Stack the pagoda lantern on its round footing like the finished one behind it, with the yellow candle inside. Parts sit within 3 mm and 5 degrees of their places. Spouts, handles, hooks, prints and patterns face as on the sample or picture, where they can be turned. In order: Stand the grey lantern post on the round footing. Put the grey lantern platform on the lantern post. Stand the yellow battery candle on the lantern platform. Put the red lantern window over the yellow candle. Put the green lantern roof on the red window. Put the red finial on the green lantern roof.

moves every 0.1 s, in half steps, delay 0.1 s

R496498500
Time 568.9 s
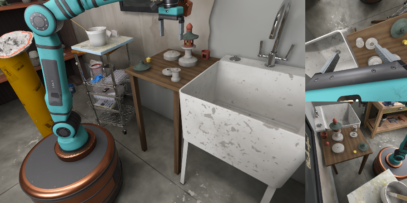C535 R517559466500600500433500574110

R498508504500498500500
R502522508500494500468
R507552516500486500500
R513584526500474500500
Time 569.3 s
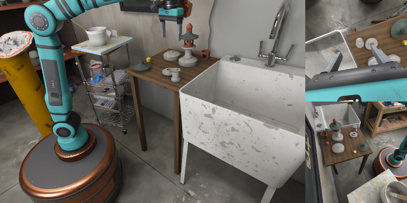C535 R518562467500600500431500573078

R517612533500464500500
R519628539500456498500
R521634539500454498500
R519632539500454498500
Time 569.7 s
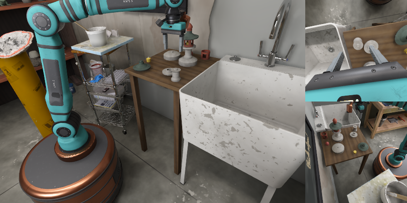C535 R521578472500600500419500559078

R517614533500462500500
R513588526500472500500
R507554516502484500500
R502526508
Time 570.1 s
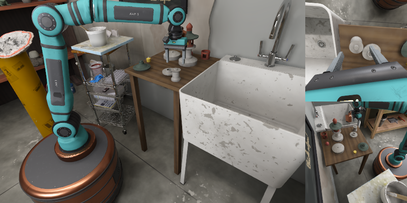C535 R524598477500600500408500540078

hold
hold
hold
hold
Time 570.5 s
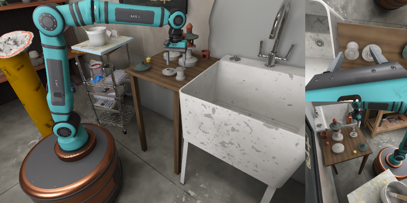C535 R524599477500600500408500539078

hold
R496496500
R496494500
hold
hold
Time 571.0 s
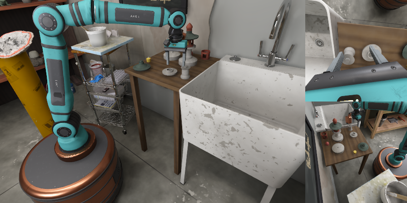C535 R524599477500600500408500539078

hold
R510498508502490498500
R522498513506480498500
R539500521512468496500
R545502522516460495500
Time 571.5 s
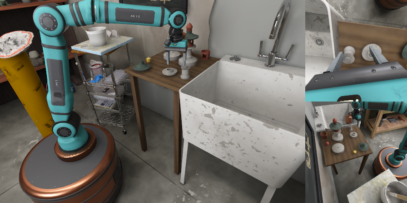C535 R526599479501600502406500534078

R547504522518454495500
R547504522518452495500
R545506520516456497500
R539508519514464499500
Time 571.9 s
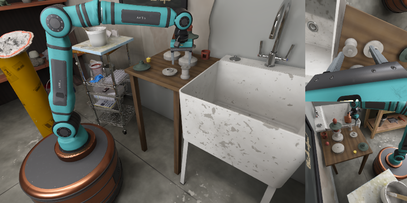C535 R534600482501599512400500510078

R526506513510478500500
hold
hold
hold
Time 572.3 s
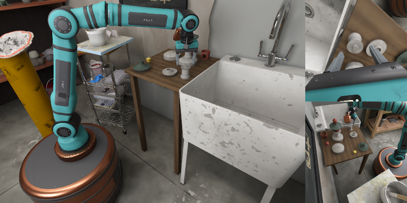C535 R539601484499599517400500497078

hold
hold
R498510500
R500522500500498500500
R500538500
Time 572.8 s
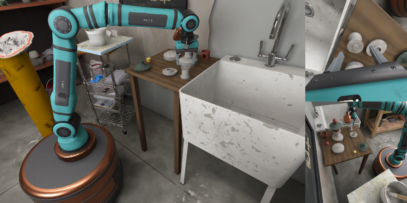C535 R539602484500599517400500497078

R500542500
R498538500
R496528500
hold
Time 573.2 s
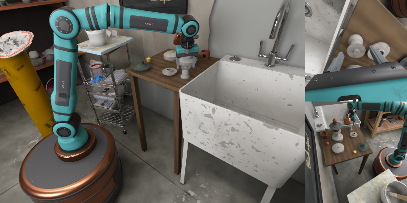C535 R539608484499599517400500496078

hold
R498500500
R498498500500500500466
hold
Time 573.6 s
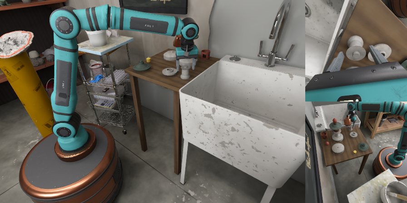C535 R539610484499599517400500496078

hold
hold
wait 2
R494482504500500500490
R490466510
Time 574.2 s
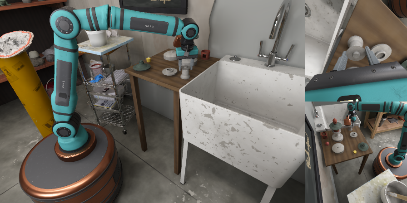C535 R539610484499599517400500496053

R475442529
R460424551
R443418578
R435424596
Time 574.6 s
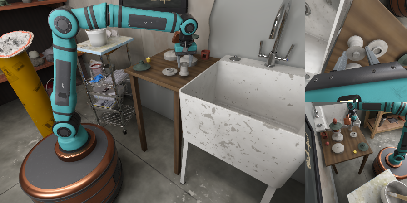C535 R535602489499599517400500496053

R434438612
R438450620
R444460626
R451468632
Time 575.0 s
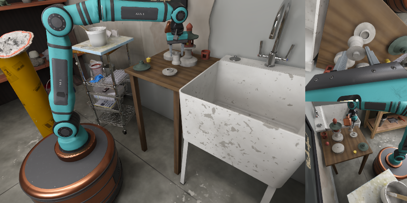C535 R526593507499599517400500496053

R461476635
R469484639502502500500
R481494643
R489500642
